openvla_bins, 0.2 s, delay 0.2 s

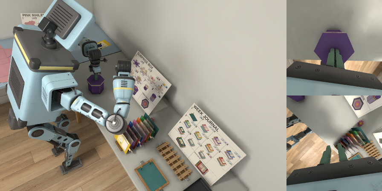R -127 -17 1280, -12 66 74, 99 2 15, 22. L -359 -132 1601, -13 72 68, 45 65 -61, 3. Base. Camera 1267, 13 -66 -74

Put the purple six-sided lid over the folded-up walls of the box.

128 128 128 128 128 128 51 128 129 128 129 127 129 0 128 128 128
